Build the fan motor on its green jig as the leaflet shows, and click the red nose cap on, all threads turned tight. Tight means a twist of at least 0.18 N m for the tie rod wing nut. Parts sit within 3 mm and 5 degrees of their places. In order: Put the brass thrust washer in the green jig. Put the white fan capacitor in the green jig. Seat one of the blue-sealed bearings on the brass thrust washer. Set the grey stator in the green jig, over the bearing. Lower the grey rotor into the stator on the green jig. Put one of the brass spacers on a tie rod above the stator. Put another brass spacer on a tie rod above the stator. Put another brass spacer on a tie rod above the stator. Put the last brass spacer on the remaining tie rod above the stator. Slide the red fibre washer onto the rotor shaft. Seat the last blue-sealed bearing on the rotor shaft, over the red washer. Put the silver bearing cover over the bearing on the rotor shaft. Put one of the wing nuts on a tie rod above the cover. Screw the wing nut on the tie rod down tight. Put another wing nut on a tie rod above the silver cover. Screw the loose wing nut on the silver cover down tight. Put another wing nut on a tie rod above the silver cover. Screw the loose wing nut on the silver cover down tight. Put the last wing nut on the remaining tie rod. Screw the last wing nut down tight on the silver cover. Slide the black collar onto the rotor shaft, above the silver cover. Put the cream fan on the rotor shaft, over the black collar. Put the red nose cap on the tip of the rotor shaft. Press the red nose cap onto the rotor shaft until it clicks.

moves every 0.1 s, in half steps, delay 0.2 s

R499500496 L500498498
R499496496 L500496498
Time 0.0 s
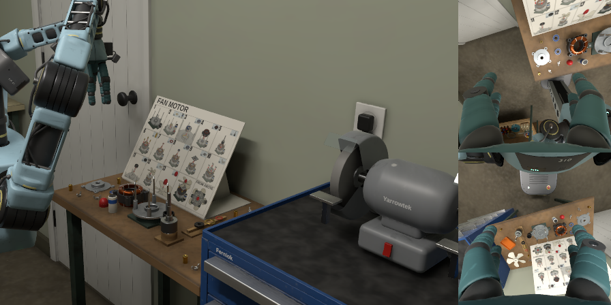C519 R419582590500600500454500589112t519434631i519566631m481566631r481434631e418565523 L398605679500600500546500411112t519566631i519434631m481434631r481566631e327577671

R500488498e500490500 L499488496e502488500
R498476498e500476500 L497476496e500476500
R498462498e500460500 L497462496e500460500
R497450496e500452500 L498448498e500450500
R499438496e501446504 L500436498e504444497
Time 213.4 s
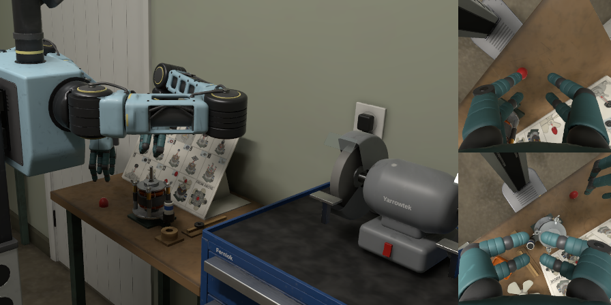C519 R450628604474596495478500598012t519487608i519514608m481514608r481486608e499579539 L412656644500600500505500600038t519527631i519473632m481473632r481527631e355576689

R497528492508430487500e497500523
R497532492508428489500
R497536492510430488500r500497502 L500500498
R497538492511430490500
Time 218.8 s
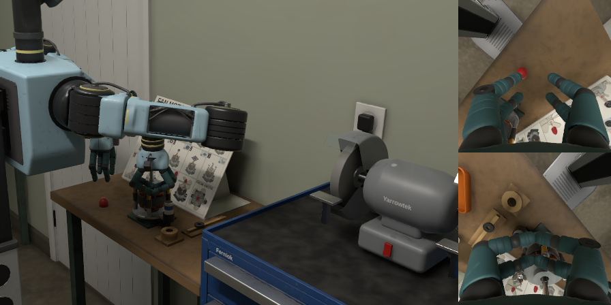C519 R452653597500600501400500505000t519494609i519507609m481505606r481493608e499587538 L412656644500600500505500600038t519527631i519473632m481473632r481527631e356576689

R481500539
R500500542
R521500535m500499500
R538500525
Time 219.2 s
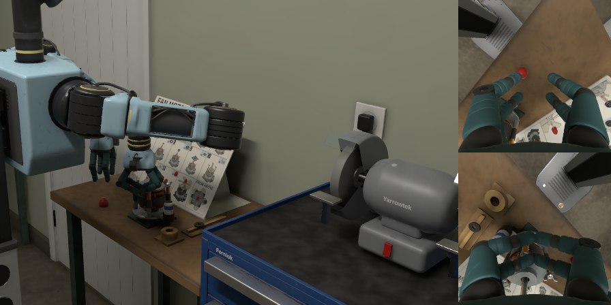C519 R445653601500600500400500505000t519494609i519507609m481506608r481492608e497589546 L412656644500600500505500600038t519527631i519473632m481473632r481527631e356576689

R558502508e507488467
R567502490e509484450
R550502465
R519500447
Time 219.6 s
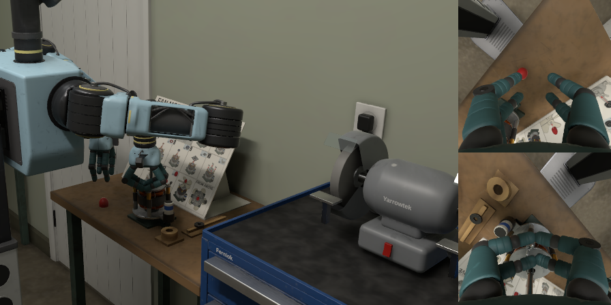C519 R450653605500600500400500504000t519494609i519507609m481507609r481495605e498588545 L412656644500600500505500600038t519527631i519473632m481473632r481527631e356576689

R485500448
R462500461
R441502484
R432502504
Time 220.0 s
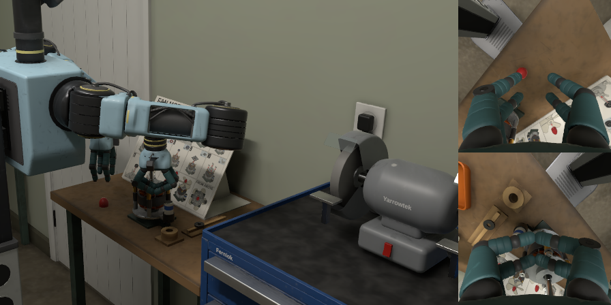C519 R455653599500600501400500504000t519494609i519507609m481506608r481493607e499586537 L412656644500600500504500600038t519527631i519473632m481473632r481527631e355576689

R447502522
R472500528
R491500521
hold
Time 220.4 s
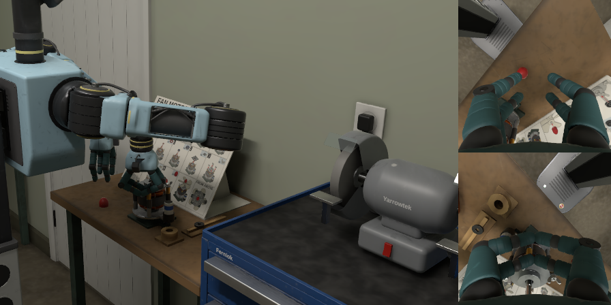C519 R446653598500600500400500504000t519494609i519507609m481506608r481492608e498588543 L412656644500600500505500600038t519527631i519473632m481473632r481527631e356576689

hold
hold
Rr500502499
hold
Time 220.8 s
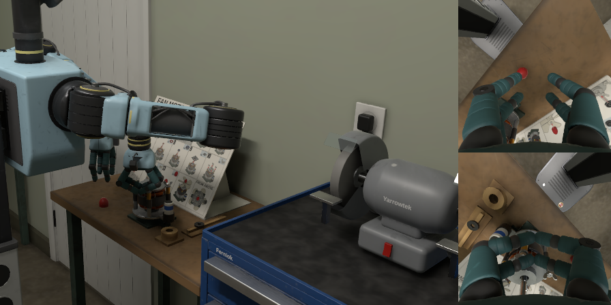C519 R445653600500600500400500505000t519494609i519507609m481506608r481492608e498589546 L412656644500600500505500600038t519527631i519473632m481473632r481527631e356576689

Rr500503499
R499500506
R503500518m500499499
R512500527
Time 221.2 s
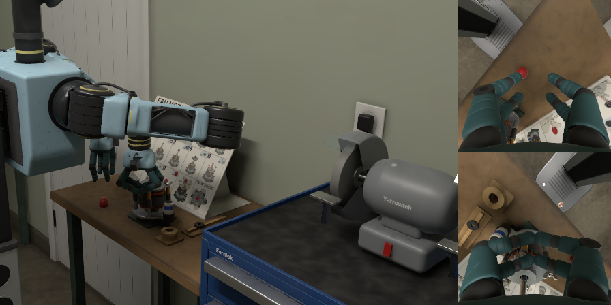C519 R445653600500600500400500504000t519494609i519507609m481506608r481493608e498589546 L412656644500600500505500600038t519527631i519473632m481473632r481527631e356576689

R524500527
R543502516
R561502501m500498499r500499501
R562502479
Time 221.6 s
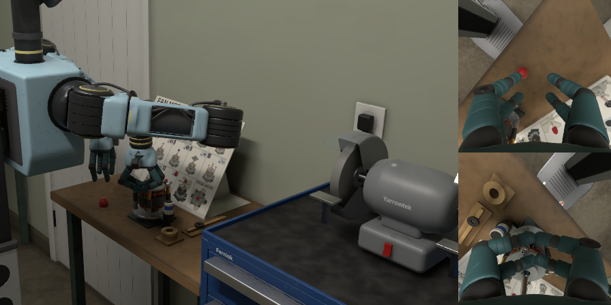C519 R447653603500600501400500504000t519494609i519507609m481507608r481495606e497589547 L412656644500600500505500600038t519527631i519473632m481473632r481527631e356576689

R540502456
R509500446
R479500454
R453500470r500501500e499502508
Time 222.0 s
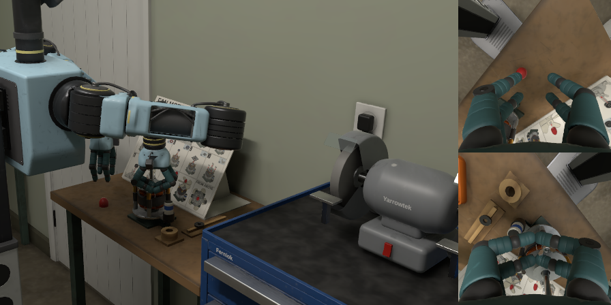C519 R455654602500600500400500504000t519494609i519507609m481508609r481494607e498588540 L412656645500600500504500600038t519527631i519473632m481473632r481527631e355576689

R432502489e496504545
R431502514
R453502539r500502499
R487500550
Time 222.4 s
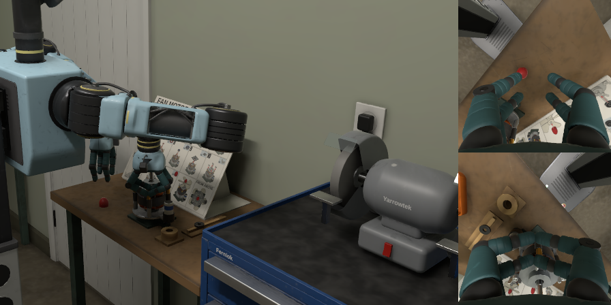C519 R451653597500600501400500505000t519494609i519507609m481505607r481493608e499588538 L412656644500600500505500600038t519527631i519473632m481473632r481527631e356576689

R516500544
R540500527
R566502507r500500501
R569502486
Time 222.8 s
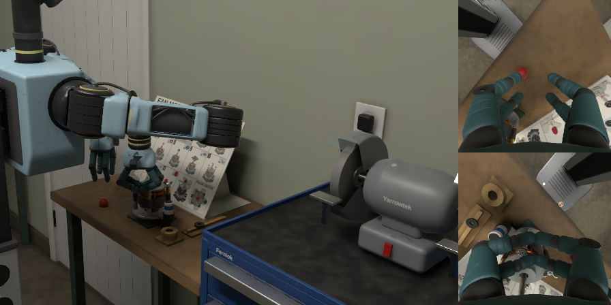C519 R446653603500600500400500504000t519494609i519507609m481506608r481494607e497588547 L412656644500600500505500600038t519527631i519473632m481473632r481527631e356576689

R549502463
R515500449m500498499
R485500452
R461500465
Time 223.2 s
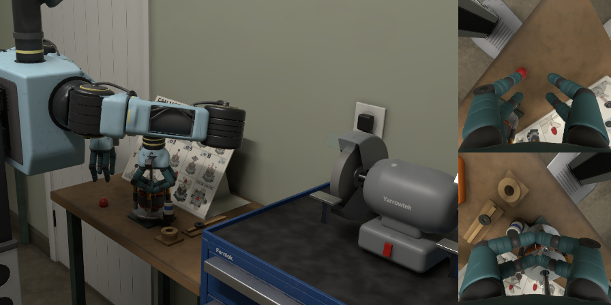C519 R456654602500600500400500504000t519494609i519507609m481508609r481494607e499587538 L412656645500600500504500600038t519527631i519473632m481473632r481527631e355576689

R439502482
R436504501m500501501
R451502513
R476500518
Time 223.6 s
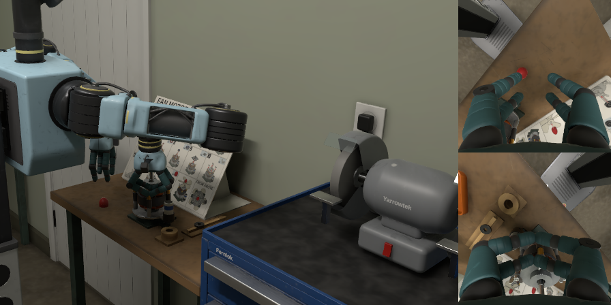C519 R450654597500600501400500504000t519494609i519507609m481505607r481492608e498589540 L412656644500600500505500600038t519527631i519473632m481473632r481527631e356576689

hold
R497500505m500499500
hold
Rr500503499
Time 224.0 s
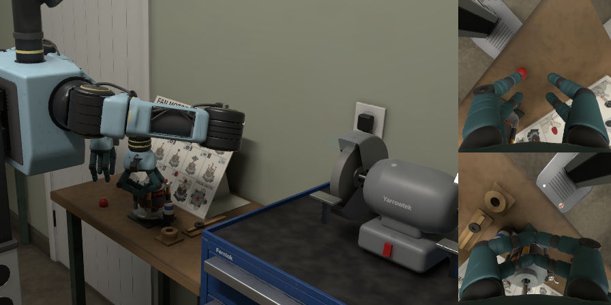C519 R446654599500600500400500504000t519494609i519507609m481506608r481492609e498589544 L412656644500600500505500600038t519527631i519473632m481473632r481527631e356576689

hold
R498498500m500499500
R498492500t500498499i500501499m500501500r500500499
R498486500500498500500t500492500i500507500m500507501r500495500
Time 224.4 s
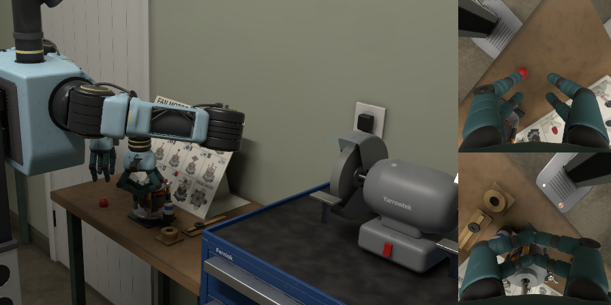C519 R446654599500600500400500504000t519494609i519507609m481506608r481492609e498589544 L412656644500600500505500600038t519527631i519473632m481473632r481527631e356576689

R502484502502484498500t500489500i500510500m500510501r500491500
R509486505504466497500t500490501i500509501m500510501r500491500
R515490506505444495500r500493500
R521492509507428495500t500498500m500503500e504476487
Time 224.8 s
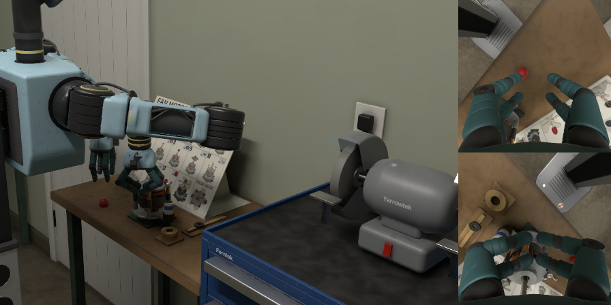C519 R446652599500600501400500502008t519488609i519512609m481511609r481489609e498589544 L412656644500600500505500600038t519527631i519473632m481473632r481527631e356576689

R525496509509418495500r500499500
R525496509509412495500t500501500
R525496509510412497500i500499500r500501500
R525496507510416499500
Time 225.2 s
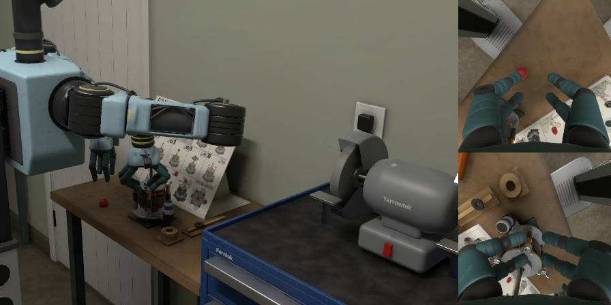C519 R449651601502600504406503467019t519482609i519517609m481517609r481483609e498586542 L412656644500600500505500600038t519527631i519473632m481473632r481527631e356576689

R521498507508428499500
R517498506508444499500
R510498503506464499500
hold
